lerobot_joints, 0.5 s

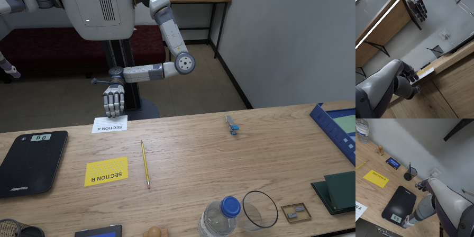R joints 89 38 -66 99 -119 93 -126, 613 -155 1054, 0 0 -100, 100 0 0, 96, tips 15 -12 123, 21 106 124, 4 106 125, -13 107 122, -28 104 102. L joints 40 25 -95 113 -53 -92 95, 490 18 802, 81 -1 -59, -59 0 -81, 16, tips 15 -30 124, 21 -61 125, 4 -61 125, -13 -63 122, -28 -65 109. Torso joints 618. Camera 994 192 1328, -64 13 -75, 16 99 3
{"right_j1.pos": 89.3, "right_j2.pos": 37.6, "right_j3.pos": -66.4, "right_j4.pos": 98.5, "right_j5.pos": -118.9, "right_j6.pos": 92.6, "right_j7.pos": -126.0, "right_grip.pos": 100, "right_thumb_x.pos": 14.9, "right_thumb_y.pos": -12.0, "right_thumb_z.pos": 123.1, "right_index_x.pos": 21.1, "right_index_y.pos": 105.6, "right_index_z.pos": 124.2, "right_middle_x.pos": 3.9, "right_middle_y.pos": 106.3, "right_middle_z.pos": 125.3, "right_ring_x.pos": -12.6, "right_ring_y.pos": 106.7, "right_ring_z.pos": 121.6, "right_little_x.pos": -28.2, "right_little_y.pos": 104.3, "right_little_z.pos": 102.2, "left_j1.pos": 40.2, "left_j2.pos": 25.5, "left_j3.pos": -95.4, "left_j4.pos": 113.0, "left_j5.pos": -52.9, "left_j6.pos": -91.8, "left_j7.pos": 95.1, "left_grip.pos": 17, "left_thumb_x.pos": 15.3, "left_thumb_y.pos": -29.7, "left_thumb_z.pos": 124.0, "left_index_x.pos": 20.9, "left_index_y.pos": -60.8, "left_index_z.pos": 125.1, "left_middle_x.pos": 3.8, "left_middle_y.pos": -61.5, "left_middle_z.pos": 125.0, "left_ring_x.pos": -12.6, "left_ring_y.pos": -62.7, "left_ring_z.pos": 121.9, "left_little_x.pos": -27.8, "left_little_y.pos": -65.1, "left_little_z.pos": 109.3, "t1.pos": 618.3}

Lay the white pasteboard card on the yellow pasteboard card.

{"right_j1.pos": 89.3, "right_j2.pos": 37.7, "right_j3.pos": -66.4, "right_j4.pos": 98.5, "right_j5.pos": -118.9, "right_j6.pos": 92.6, "right_j7.pos": -126.0, "right_grip.pos": 100, "right_thumb_x.pos": 14.9, "right_thumb_y.pos": -12.0, "right_thumb_z.pos": 123.1, "right_index_x.pos": 21.1, "right_index_y.pos": 105.6, "right_index_z.pos": 124.3, "right_middle_x.pos": 3.9, "right_middle_y.pos": 106.3, "right_middle_z.pos": 125.3, "right_ring_x.pos": -12.6, "right_ring_y.pos": 106.7, "right_ring_z.pos": 121.6, "right_little_x.pos": -28.2, "right_little_y.pos": 104.3, "right_little_z.pos": 102.2, "left_j1.pos": 39.8, "left_j2.pos": 24.8, "left_j3.pos": -97.7, "left_j4.pos": 106.6, "left_j5.pos": -63.2, "left_j6.pos": -91.3, "left_j7.pos": 101.0, "left_grip.pos": 5, "left_thumb_x.pos": 15.5, "left_thumb_y.pos": -41.0, "left_thumb_z.pos": 121.5, "left_index_x.pos": 20.9, "left_index_y.pos": -56.3, "left_index_z.pos": 123.7, "left_middle_x.pos": 3.7, "left_middle_y.pos": -59.4, "left_middle_z.pos": 123.9, "left_ring_x.pos": -12.6, "left_ring_y.pos": -62.7, "left_ring_z.pos": 121.9, "left_little_x.pos": -27.7, "left_little_y.pos": -64.9, "left_little_z.pos": 109.2, "t1.pos": 618.3}
